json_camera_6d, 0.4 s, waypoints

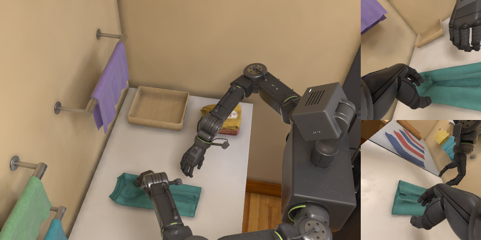R 55 194 1461, 0 67 74, -69 54 -49, 34, tips 13 16 104, 18 63 105, 3 63 106, -11 63 102, -23 65 92. L -102 246 1373, 0 67 74, 41 68 -61, 34, tips 13 -16 105, 18 -63 105, 4 -63 105, -10 -63 102, -23 -64 92. Base. Camera 2121, 0 -67 -75
{"right": {"position": [0.055, 0.194, 1.461], "rotation": [0.727, 0.509, -0.462, -0.687, 0.540, -0.487], "gripper": 0.034, "thumb": [0.013, 0.016, 0.104], "index": [0.018, 0.063, 0.105], "middle": [0.003, 0.063, 0.106], "ring": [-0.011, 0.063, 0.102], "little": [-0.023, 0.065, 0.092]}, "left": {"position": [-0.102, 0.246, 1.373], "rotation": [0.913, -0.305, 0.272, 0.409, 0.678, -0.611], "gripper": 0.034, "thumb": [0.013, -0.016, 0.105], "index": [0.018, -0.063, 0.105], "middle": [0.004, -0.063, 0.105], "ring": [-0.010, -0.063, 0.102], "little": [-0.023, -0.064, 0.092]}, "base": [0.000, 0.000, 0.000]}

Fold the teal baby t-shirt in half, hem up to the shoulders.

{"right": {"position": [0.054, 0.234, 1.479], "rotation": [0.353, 0.660, -0.663, -0.936, 0.253, -0.246], "gripper": 0.034, "thumb": [0.013, 0.016, 0.104], "index": [0.017, 0.063, 0.105], "middle": [0.003, 0.063, 0.105], "ring": [-0.011, 0.063, 0.102], "little": [-0.023, 0.064, 0.092]}, "left": {"position": [-0.009, 0.297, 1.390], "rotation": [0.686, -0.577, 0.444, 0.727, 0.519, -0.450], "gripper": 0.035, "thumb": [0.013, -0.015, 0.104], "index": [0.018, -0.063, 0.105], "middle": [0.004, -0.063, 0.105], "ring": [-0.011, -0.063, 0.102], "little": [-0.023, -0.065, 0.092]}, "base": [0.000, 0.000, 0.000]}
